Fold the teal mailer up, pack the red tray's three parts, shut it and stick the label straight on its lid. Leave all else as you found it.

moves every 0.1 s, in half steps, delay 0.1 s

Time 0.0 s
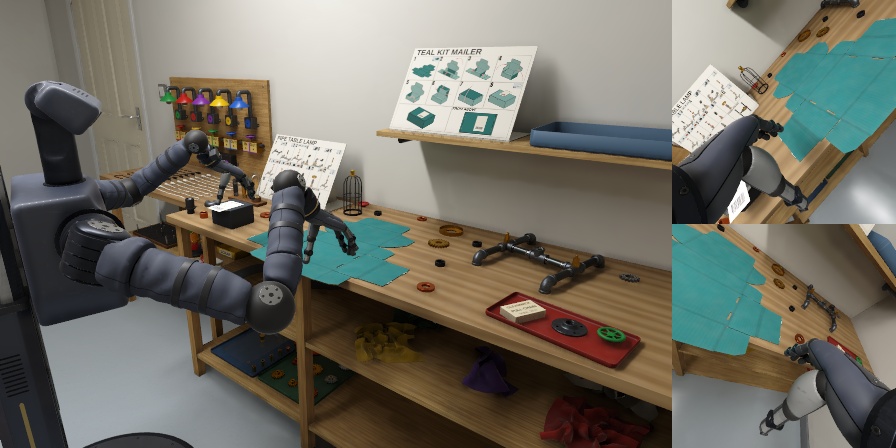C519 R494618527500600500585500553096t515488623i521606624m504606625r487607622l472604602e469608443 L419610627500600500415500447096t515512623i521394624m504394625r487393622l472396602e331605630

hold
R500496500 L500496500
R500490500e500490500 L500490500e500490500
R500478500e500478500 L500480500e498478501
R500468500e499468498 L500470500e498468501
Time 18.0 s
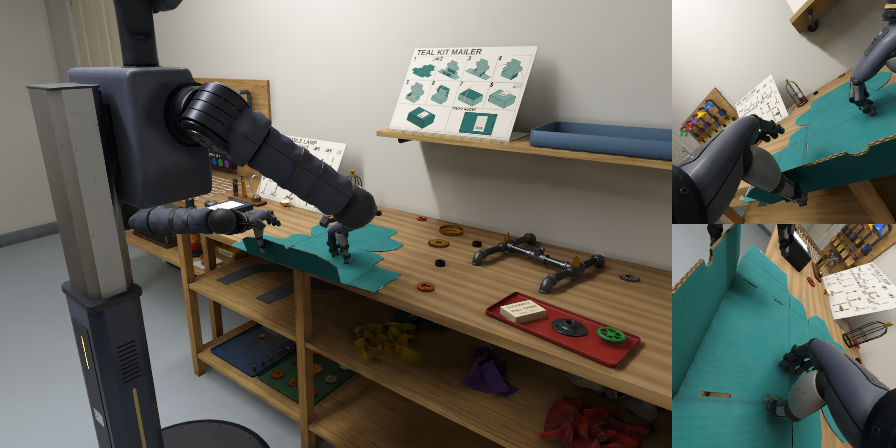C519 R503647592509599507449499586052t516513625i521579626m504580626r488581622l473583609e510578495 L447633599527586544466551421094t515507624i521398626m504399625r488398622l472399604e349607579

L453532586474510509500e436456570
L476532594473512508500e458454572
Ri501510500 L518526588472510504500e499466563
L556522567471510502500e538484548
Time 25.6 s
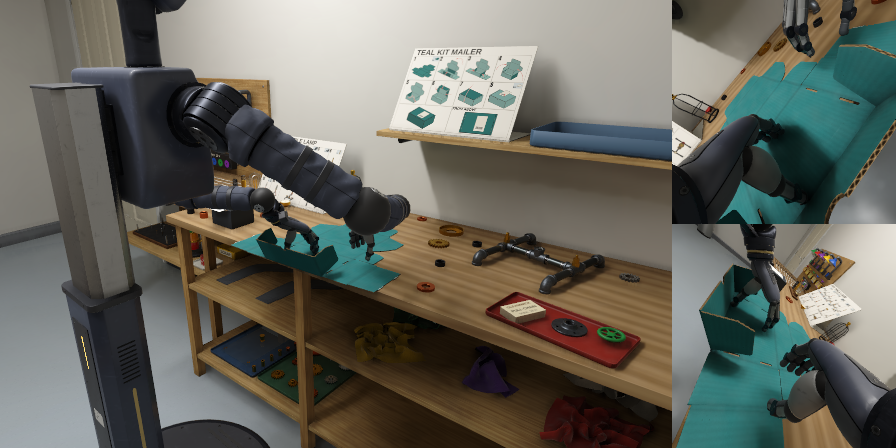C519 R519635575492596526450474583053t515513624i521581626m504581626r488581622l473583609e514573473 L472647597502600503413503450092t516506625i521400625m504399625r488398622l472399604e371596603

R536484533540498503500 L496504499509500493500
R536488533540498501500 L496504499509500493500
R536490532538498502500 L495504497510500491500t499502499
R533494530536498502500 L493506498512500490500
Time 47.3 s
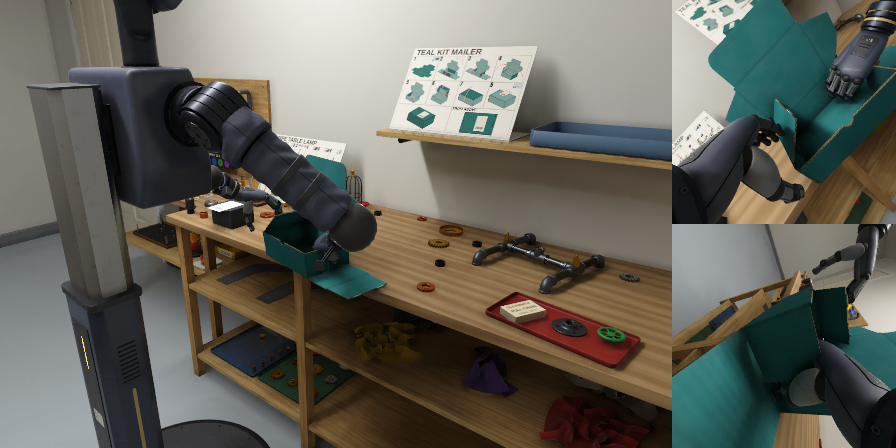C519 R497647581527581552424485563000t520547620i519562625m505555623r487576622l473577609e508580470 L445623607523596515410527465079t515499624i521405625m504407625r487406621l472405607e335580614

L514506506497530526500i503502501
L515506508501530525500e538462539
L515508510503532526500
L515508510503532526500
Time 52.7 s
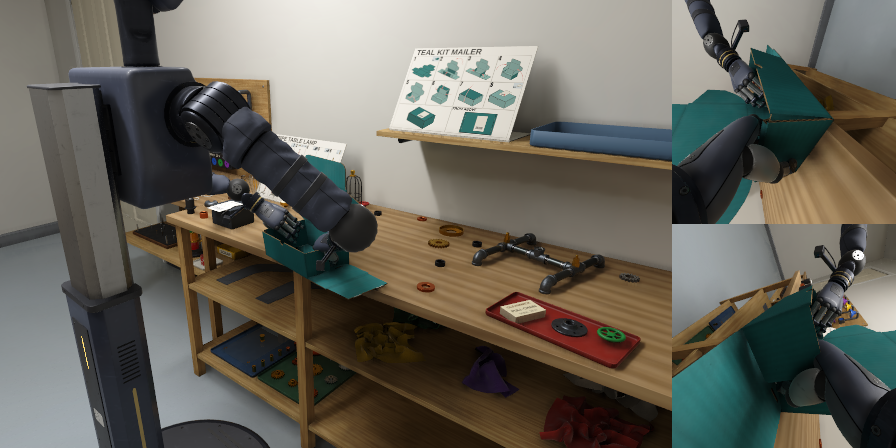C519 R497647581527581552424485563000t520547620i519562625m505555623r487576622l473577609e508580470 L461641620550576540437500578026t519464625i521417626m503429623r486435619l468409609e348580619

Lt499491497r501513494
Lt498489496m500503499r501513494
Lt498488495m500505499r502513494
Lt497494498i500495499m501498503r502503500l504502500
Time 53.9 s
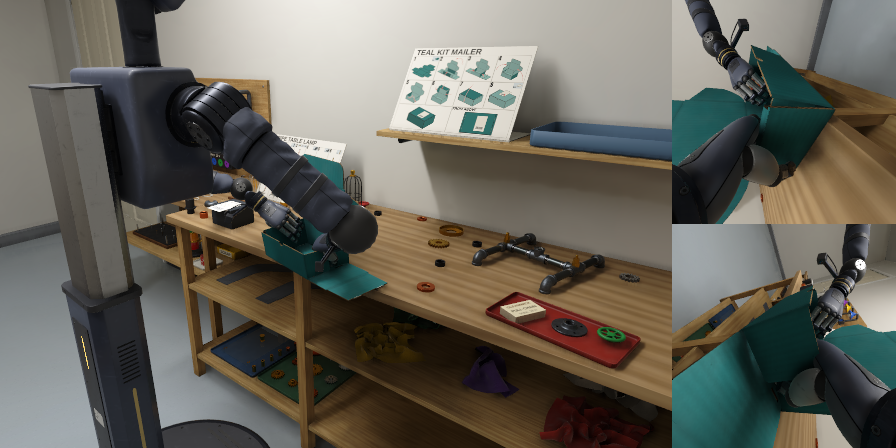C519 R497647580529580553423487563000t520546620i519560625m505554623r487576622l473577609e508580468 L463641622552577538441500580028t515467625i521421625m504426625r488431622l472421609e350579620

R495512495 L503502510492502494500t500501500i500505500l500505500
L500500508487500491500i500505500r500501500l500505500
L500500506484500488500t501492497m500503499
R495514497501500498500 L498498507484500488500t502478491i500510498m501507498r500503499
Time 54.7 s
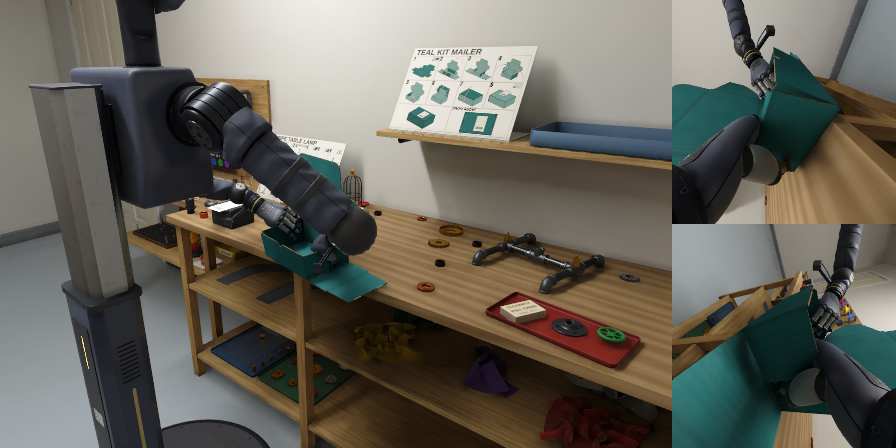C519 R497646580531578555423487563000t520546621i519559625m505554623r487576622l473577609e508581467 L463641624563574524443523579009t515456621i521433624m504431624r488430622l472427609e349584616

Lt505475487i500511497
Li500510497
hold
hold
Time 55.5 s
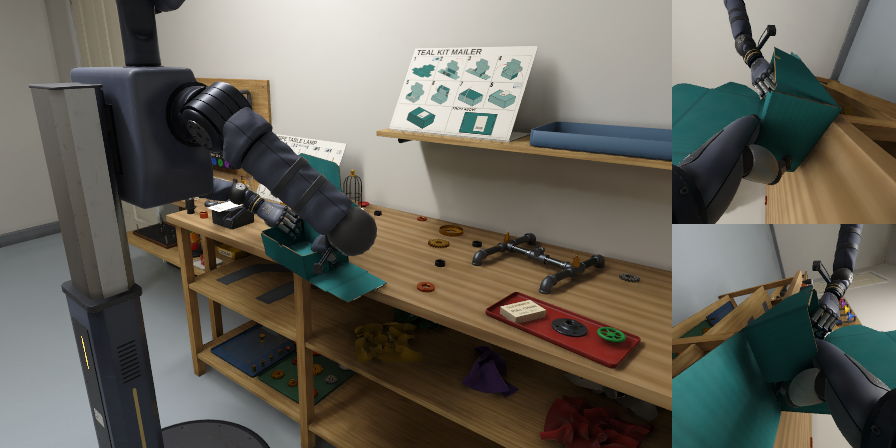C519 R497647580532578555423487563000t520546621i519559625m505554623r487576622l473577609e507581467 L463641624562575525443521579008t515456621i521434624m504432624r487431622l472428609e349585615

L503502497516500512500t505475487i499510498m500508498r501507498l500504500
L505504495516500512500i499510497r501507498
L505504495513500509500i499511497m500508498l500503500
Lt504475486i500511496m500508497l500503500
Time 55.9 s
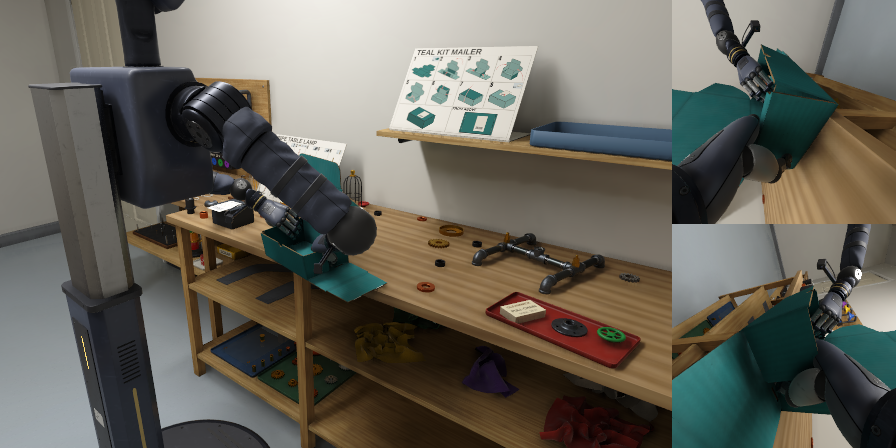C519 R497647580531578554423487563000t520546621i519559625m505554623r487576622l473577609e508581467 L463641624555576533442507581004t516454621i520435624m504435624r488434621l472432609e350579620

L503504497497500497500t504474486
L501502498489500491500l500502500
L501500498484500488500l500502500
L502500499482500486500i499510497
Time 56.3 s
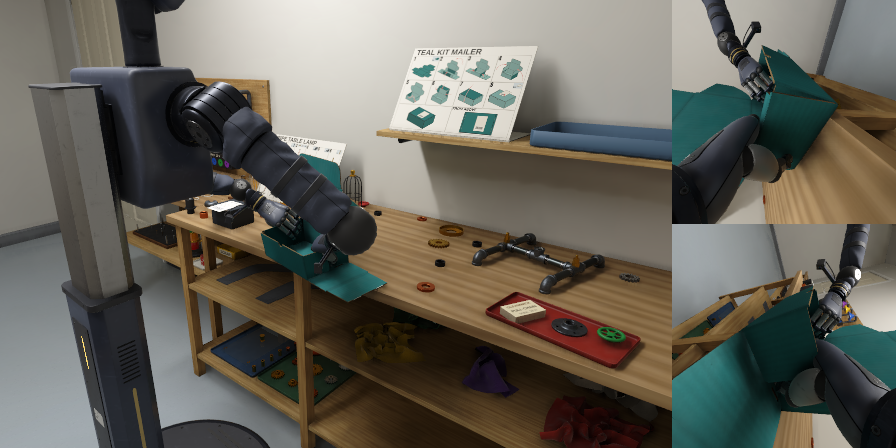C519 R497647580531578554423487563000t520546621i519559625m505554623r487576622l473577609e508581467 L463641624557576531442511581004t516455622i521436624m504435624r488434621l472433610e350579620

L502498499479498485500t504473485m500507498l501504499
L500496500481498484500
L500494500484500486500i500508498l500505499
L501494502487500489500t506472484l500505499
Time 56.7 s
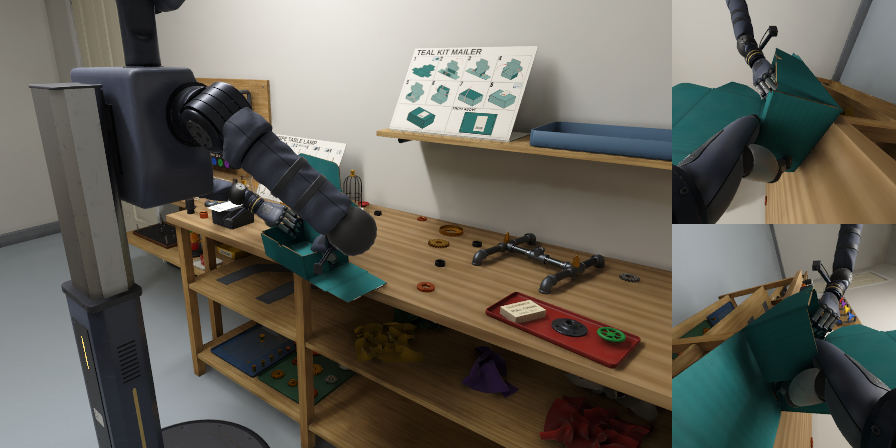C519 R497646580532578555423487563000t520546621i519559625m505554623r487576622l473577609e507581467 L463641624563574522443525579005t515456622i520437623m504435625r488433622l473429610e349584616

Li500507498l500505499
hold
Li500506498m500506497r500507498l499505500
hold
hold
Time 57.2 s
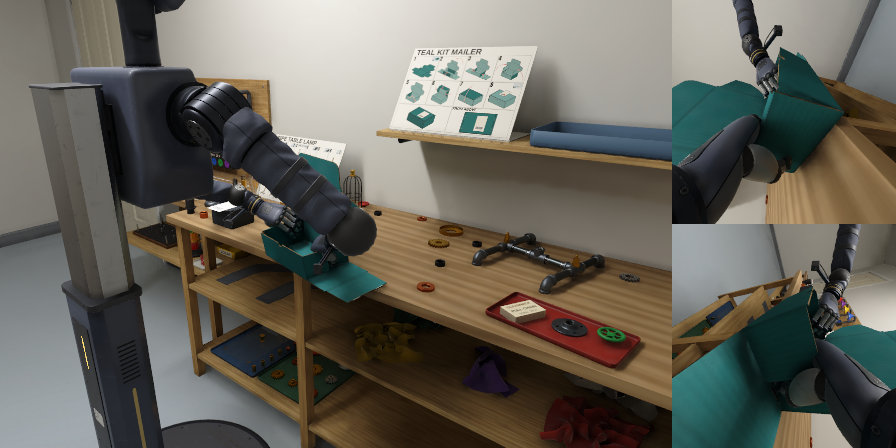C519 R497646580532577555423487563000t520546621i519559625m505554623r487576622l473577609e507581467 L463641624564574521443527578005t514457622i521438624m504435625r488432622l473427609e348586614

L500496500497502497500t507475488i500503500m500505498r500507498l499505499
L502498499502502501500t506479490i500501500m500504498r500506498l499504499
L501502498510504507500t506482492i500499500m500503498
L503506497515504510500t505484493l499504500e507474525
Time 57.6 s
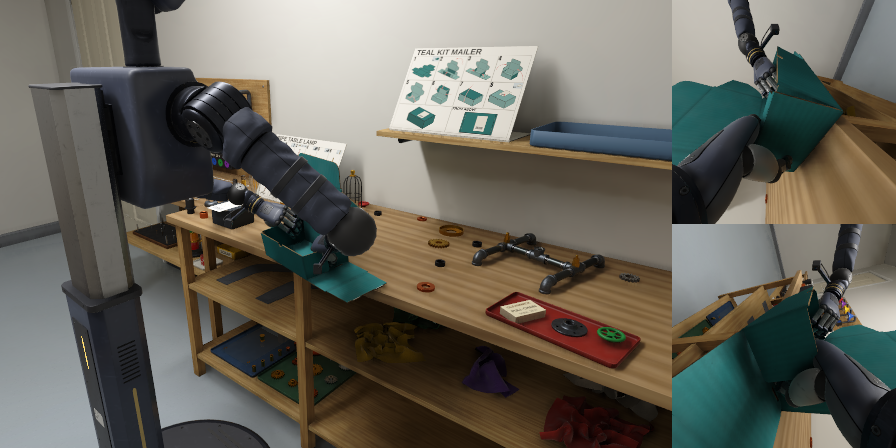C519 R497646580532577555423487563000t520546621i519559625m505554623r487576622l473577609e507581467 L463641624563574523442524578006t515456622i521437624m504435625r488432622l473428609e349585615

L503510495518502514500t505486494r500505498
L502514493518500514500t504488495
R497514497 L502520493516500512500t504489496r500504499l500502500
L502528493511500509500m501503499r500503499
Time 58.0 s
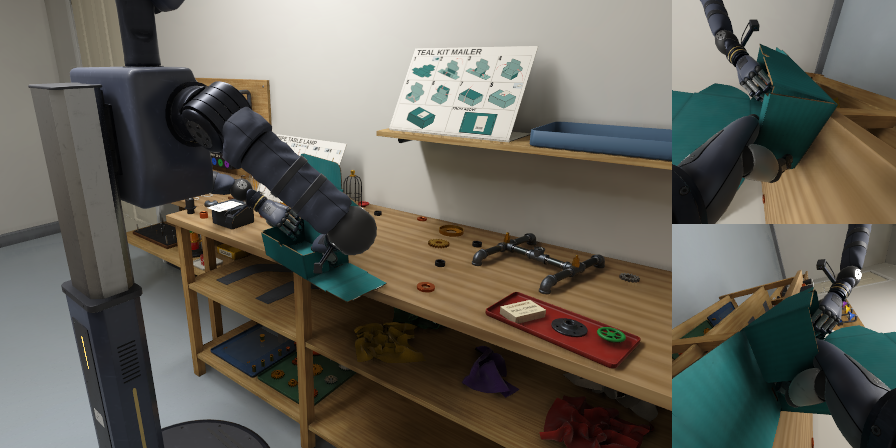C519 R497647580531578554423487563000t520546621i520559625m505554623r487576622l473577609e508581467 L463641625555576534442506581006t516455622i521434624m503434624r487434621l472431609e351578622

L500538492508500506500t503490496l501501500
L498548492505500505500t500490495i499504499r500501500l501501500
L495554495t501489495
L493560496
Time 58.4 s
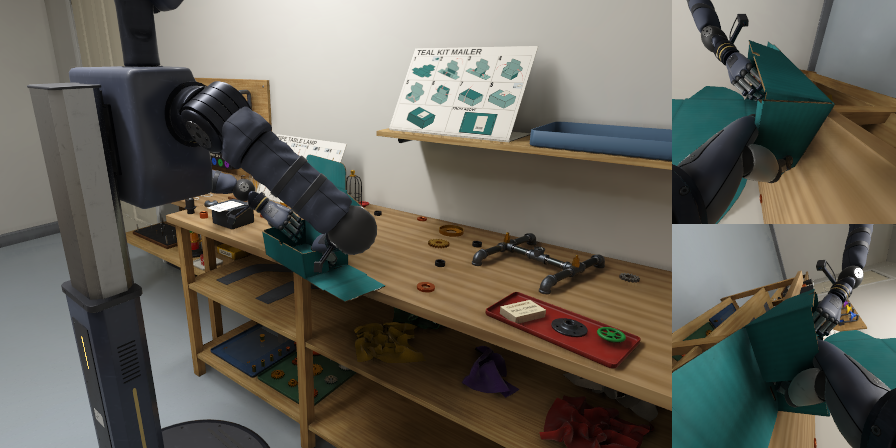C519 R496647579530579553423487563000t521546621i520559625m505554623r487576622l473577609e508580468 L464643624552577537441501581007t516457622i521435624m504435624r487435621l473433609e353577623

L493560496r500501500
hold
L493558498
Lt503489496
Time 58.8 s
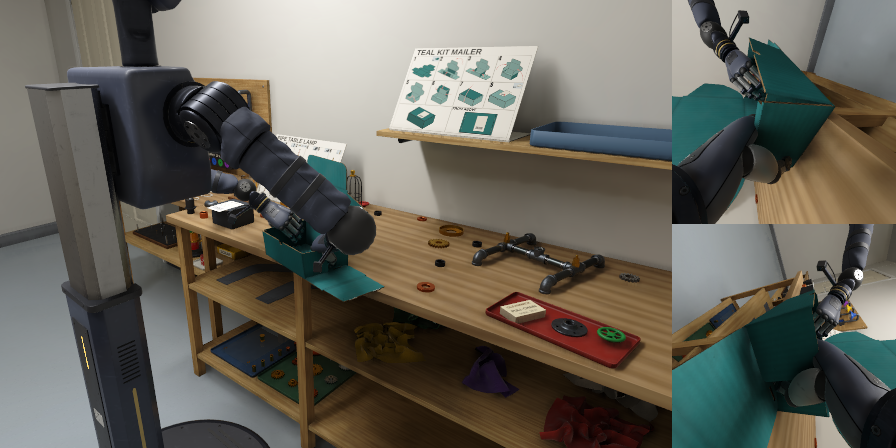C519 R496647579530580553423487563000t522546621i520559625m505553623r487576622l473577609e508580468 L464644624550579536440501580006t513457622i520436624m504436624r487435621l473433609e355577623

hold
L493554498
L493542498i500501500
L493528498
L493516498
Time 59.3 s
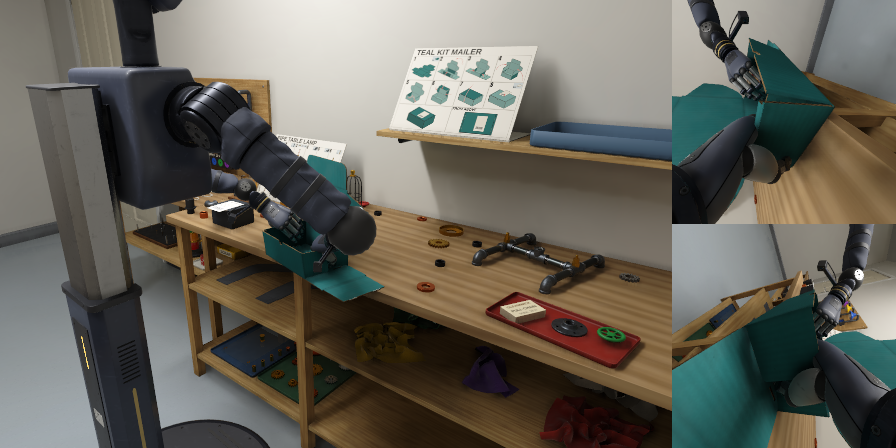C519 R496647579530580552423487563000t522546621i520559625m505553623r487576622l473577609e508581468 L464644624549579536440501580006t513457622i520436624m504436624r487435621l473433609e355577623

L493510498
L495510497t503489496
Li500503499
hold
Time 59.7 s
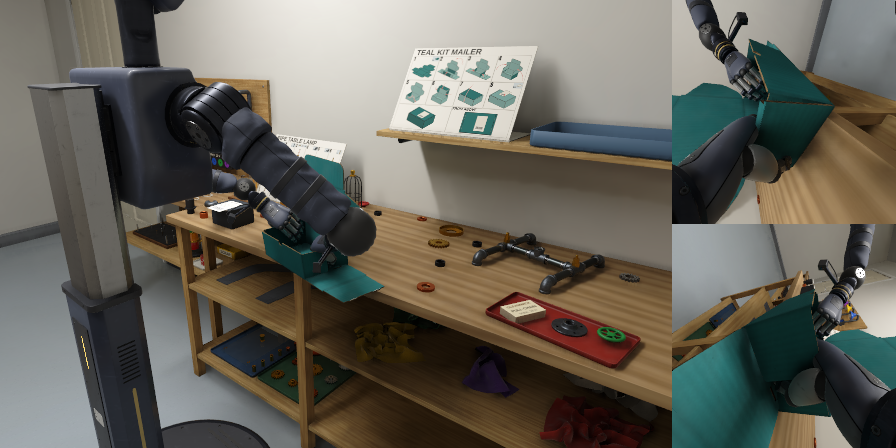C519 R496647579531579553423488563000t521546621i520559625m505553623r487576622l473577609e507581467 L464643624551578537441500581006t514456622i520435624m504435624r487435621l473433609e354577623

Lm500503500
hold
R504514505503496497500 L495514497501500498500
R506514507503494497500 L493514498501498498500t502488496e494498500
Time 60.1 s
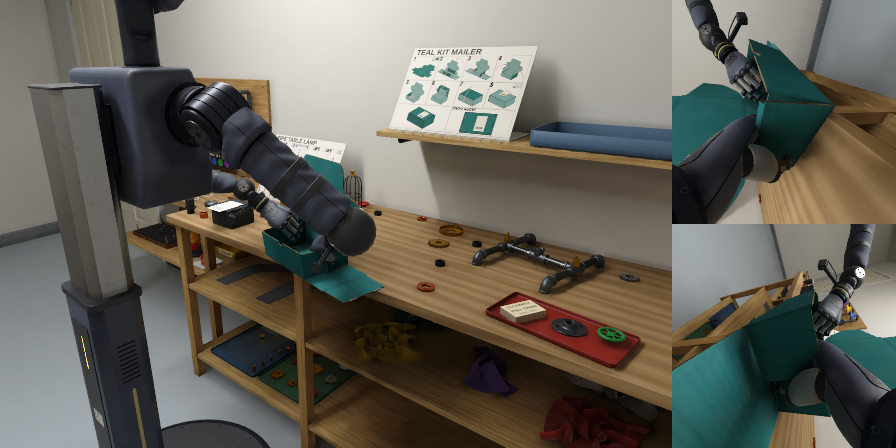C519 R496647579531579553423488563000t521546621i520559625m505553623r487576622l473577609e507581467 L464643624551577538441500581006t514456622i520436624m504436625r487435621l473433609e353577623

R509514510503492497500 L491514496499496498500m500503499r500502500
R511514511503488497500e509494518 L490514494500494500500
R512514513503486497500e505500519 L490514493500492500500t503487495
R514514513503488497500 L492514492499490498500i500503500m500504499
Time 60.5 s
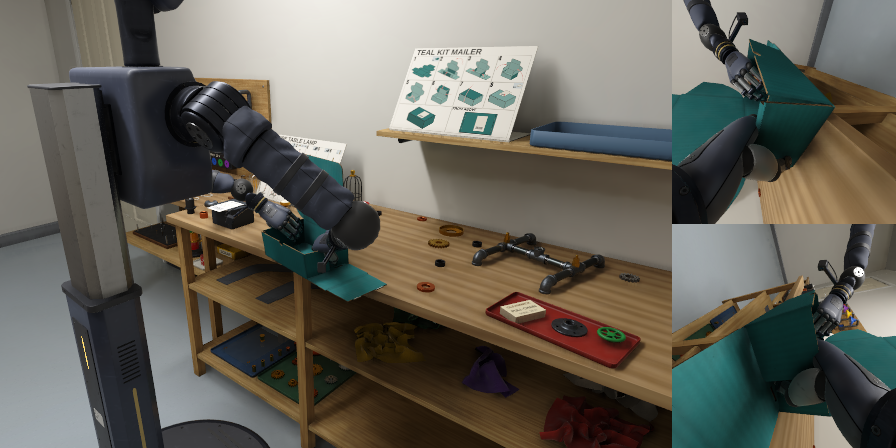C519 R497647580528579555420488558000t521546621i520559625m505553623r487576622l473577609e510579469 L463642624549577541437500577005t513456623i520436624m504436625r487435622l473433609e352576623

R514514515503488497500 L492514492501490498500r501502499
R514514515503488497500 L493514491502492499500
R514514515504486499500 L493514491500492500500
R514514515504488499500 L494514493500492500500r500501500
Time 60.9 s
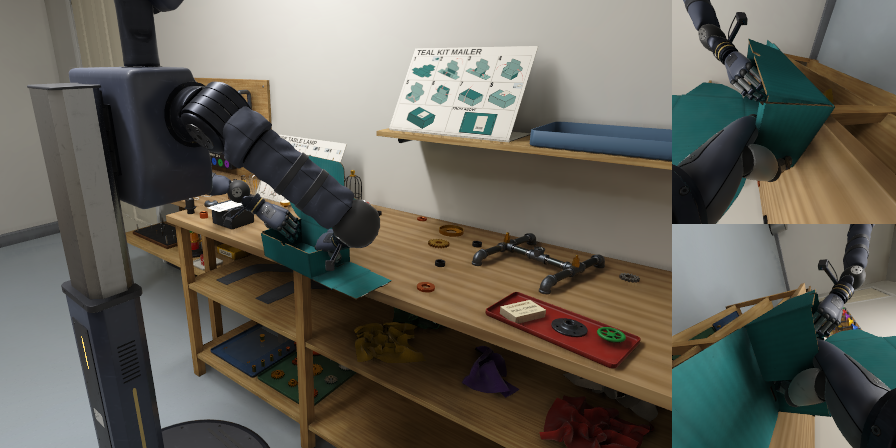C519 R499647583524579556416488552000t521546621i520559625m505553623r487576622l473577609e510579472 L461643623546577544431500572005t514456623i520436624m504436625r488436621l473433609e349579621

R512514513506490498500 L494512493502492499500
R511514509506492498500
R508514506 L497512497502498499500m500503498
hold
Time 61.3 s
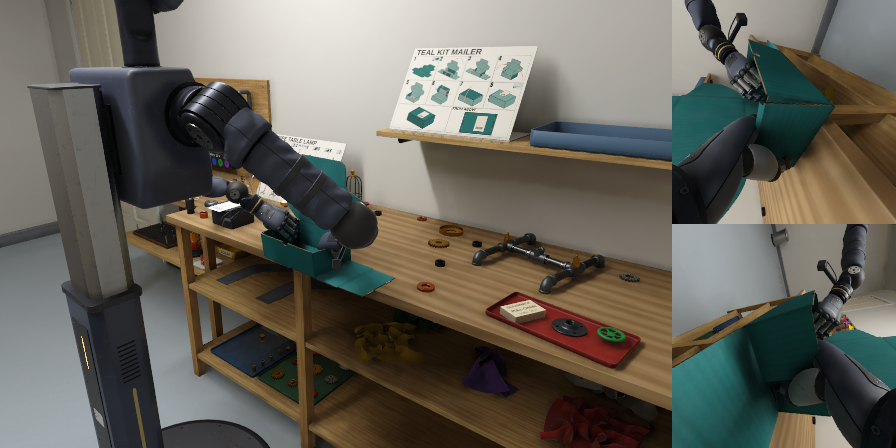C519 R500647584520579558413488548000t522546621i520559625m505553623r487576622l473577609e509581474 L460643623544577546427500569005t514457623i520436625m504436625r488436622l473433609e348582618

hold
Rt498515493i500486495m500494497 Lt502490496i500502499m500503499
Rt499505498i500495499m500498499 L499510496501502498500t501497499i500501500m500501500
Rt500499500i500501500m500501500r500501500l500501500 L499508498501504498500t500501500i500499500m500499500r500499500l500499500
Rt500497500i500502500m500502500r500503500l500503500 L499508498t500502500i500498500m500498500r500497500l500497500
R504508501t499496501i500502500m500503500r500504500l500504500 L499506498502504499500t500502500i500496500m500496500r500496500l500496500
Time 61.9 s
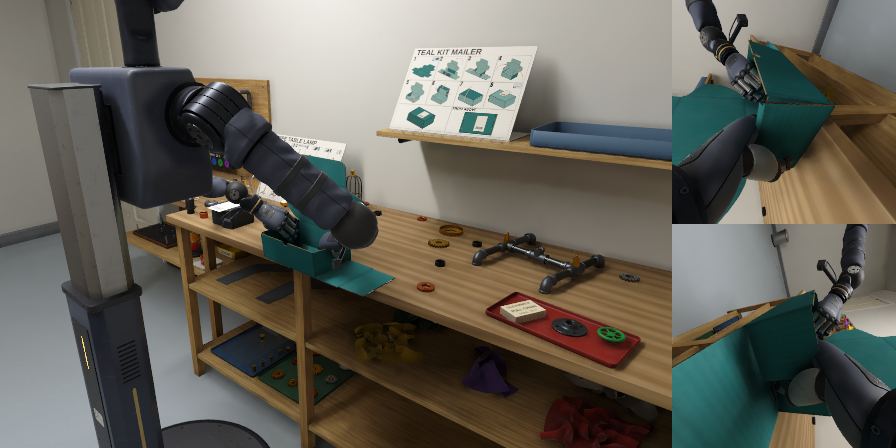C519 R500647584520579558413487547000t522546621i520561626m505554623r487576622l473577609e509581475 L460643622544577546427500569007t514458623i520436625m504436625r488436622l473433609e347581618

R502498499t499494502i500503500m500504500r500505500l500505500 L498504499t500503500i500496500m500496500r500495500l500495500
R499482496502502499500t496479503i500512499m500514501r500511500l500511500 L498504501500504500500t500520500i500487500m500488500r500489500l500489500
R496466495499506502500t494465503i501519500m500518502r500517500l500513498 L498502501501502502500t501533499i500476500m500483500r500484500l499482500
R495460495494514510500t493454500i501524500m499528502r500523500l500515495 L496500501499500504500t501533500i501467498m500476500r500478500l499478497
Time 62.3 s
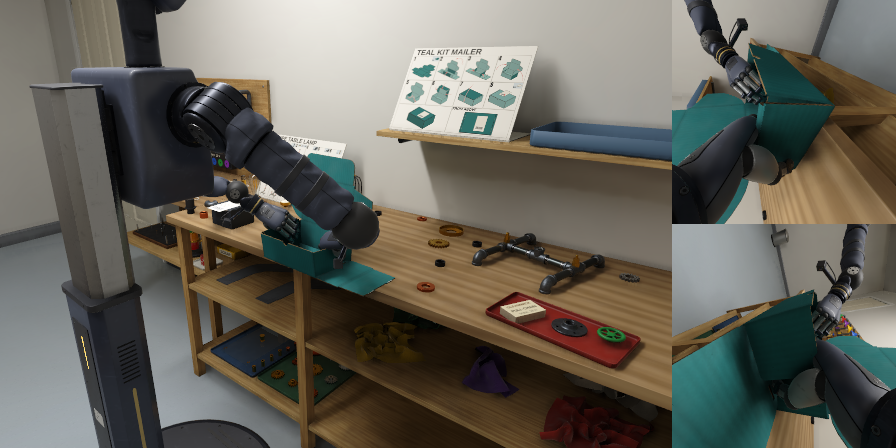C519 R500645584521579558413487548010t521538622i520566625m505561623r487582622l472585609e509580474 L460643622545577545429500571021t514465624i520428625m504429625r488429622l473426609e347580619

R496464495490522515500t496467500i501526500m499530501r500516500l500511495e528460494 L498500499497498505500t501529500i501464494m500474500r500478501l499478494
R496468493486528518500t499480499i500517500m499525500 L500500500497498505500t500518501i501481497m500481500r500483500
R498468492485528521500t500494501i500509500r500504499l499507496 L502498499496496507500t500511500i500499501m500483499r500490499l500494497
R498470492483530521500i500504500m500506500 L500498500494494510500i500510504m500488499
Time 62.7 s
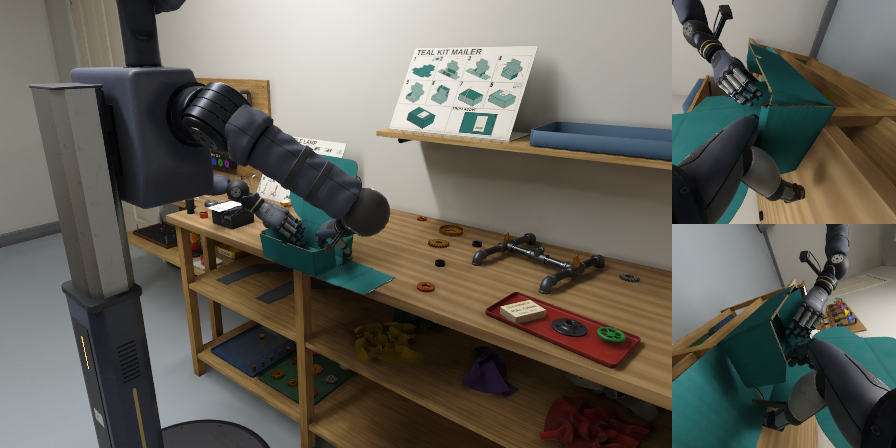C519 R499638583521584549422484561087t515494624i521597626m504595626r487604622l472601604e515572472 L460642622542579544429499570096t515504625i521387621m504399625r488402623l472399604e348580619

R498470492483530521500m500502500 L500498500494494510500i500510504
R498470492483530521500 L500498500494494510500i500508502m500504500
R496472493483530521500r500499500l499502499 L500498500494494510500i500506502m500510501
R498470492483530521500r500497500l499500500 L500498500494494508500i500505501m500510501
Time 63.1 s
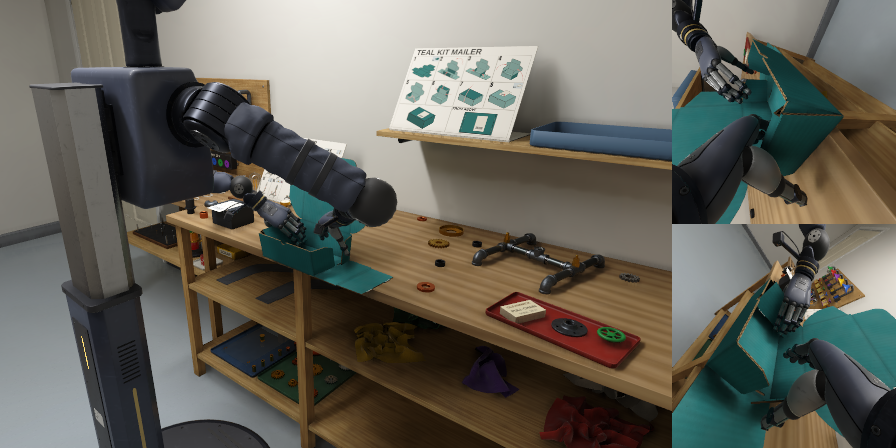C519 R499631580516592535440481578094t515493624i521601626m504601625r487607621l472602604e517568471 L460642622535584542426497567096t515507624i521397625m504389625r488398621l472399604e350580620

R498472492485530521500r500495500l500499500 L500498500494494508500
R500476492487532520500 L499500498494494510500
R499482490489532520500 L501498498494494510500i499500500
R503488489492534517500 L502498499496494509500i500499500
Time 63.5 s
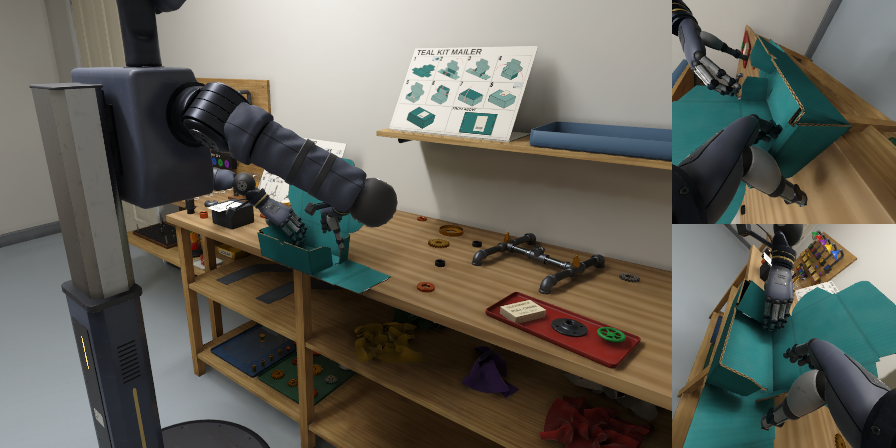C519 R498626578508597521462483591093t515493625i521601626m504601625r487602621l473598605e517568470 L459642622528587540423495564093t515507624i521402626m504398625r488398621l472399604e352580620

R505494488496536514500 L500498500496494509500
R504500486499536511500 L500498500494494510500i500499500
R504502486501538510500 L502498499494494508500
R506504486499538511500 L502498499494494508500
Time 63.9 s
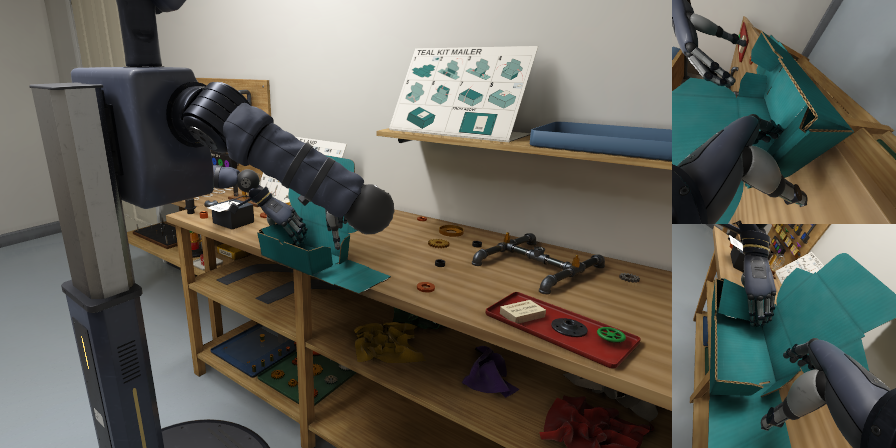C519 R499624576503599516488484598093t515493625i521601626m504601625r487602621l473597606e515570466 L459641621519591538421492561094t515508624i521400626m504398625r488398621l472399604e355580620

R504504486499538511500 L500498500494494510500
R504504486501538510500 L500498500494494510500
R506504486501538510500 L500500500494494510500i500499500
R506504486501538510500 L500502500494496508500
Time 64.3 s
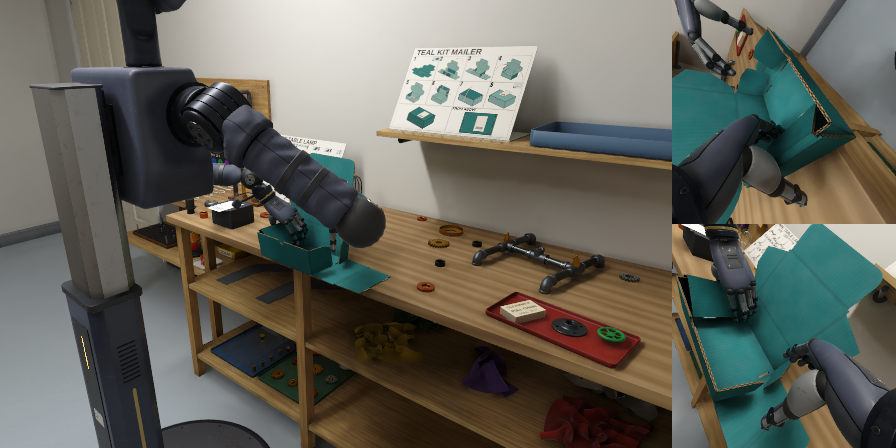C519 R500625573499599516517484597093t515493625i521601626m504601625r487602621l473597606e510576462 L459641621512593535419489558094t515508624i521399626m504398625r488398621l472399604e358580621

R506504486501538510500 L500506500496496507500
R506506486501538510500 L500512500498496507500
R507510488501536510500 L500518500497496505500
R507528488500536508500 L500526500m500501500
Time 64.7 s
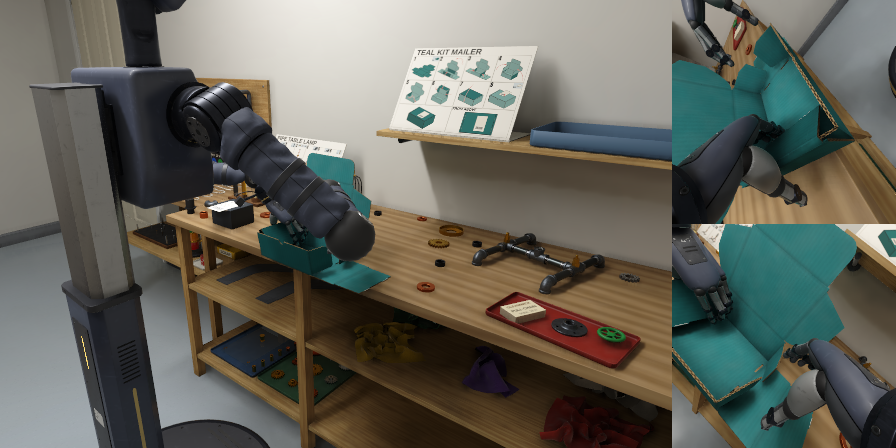C519 R502626570496598517544486589093t515493625i521601626m504601625r487602621l473597606e505581459 L459642621506595532418486555094t515508624i521399626m504398625r488398621l472399604e360580621

R508548492500536508500 L500532500
R506570500502532508500 L498540501
R501578512504526507500 L498546501
R488560532502514506500e467536530 L498548499t501497501r500501501
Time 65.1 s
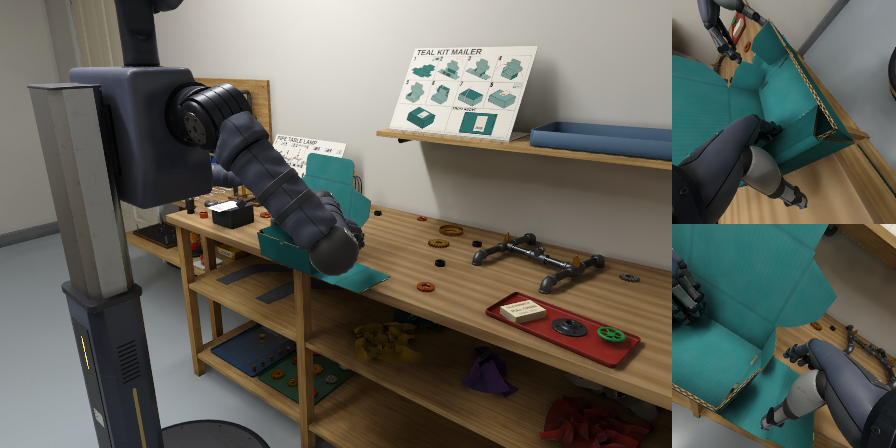C519 R503635568495598520566489574094t515493624i521601626m504601625r487602621l473597606e497589460 L459644621505595531417487555096t514510623i521399626m504399625r488397621l472399604e362581620

R473534551502504506500e479528545 L499544496t501495502
R463514560501500504500 Lt502494502r500502501
R456506558501502504500 L501542496t502492503i501500499
R458502551501504502500 Lt502494502i500499500r500501500l500499500
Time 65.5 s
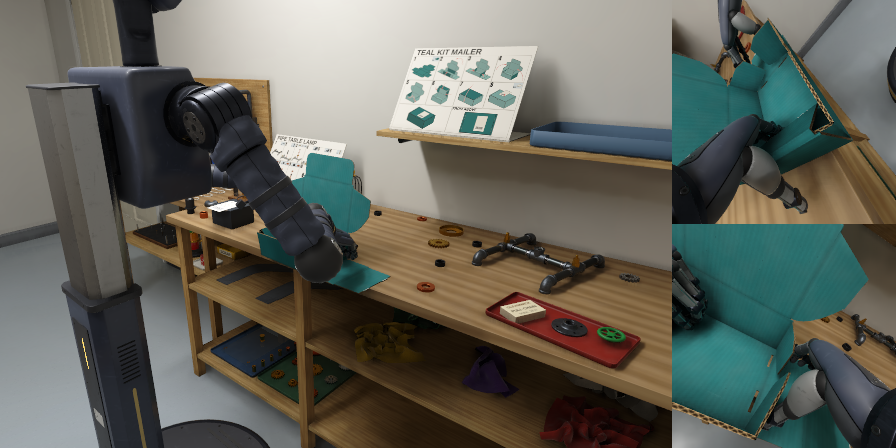C519 R497643576492597522571490570093t515493624i521601626m504601625r487602621l473597606e491596468 L459645622505596529418488556096t514513622i521398626m504399625r488397622l472399604e361581620

R463502546501504502500t504499500 Lt501491502i500502500m500502500l500504502
R479502529500506500500t506498500 Lt501491503
R504502507499506498500i502501500
R534500474501504496500t503497499 Lr500501500
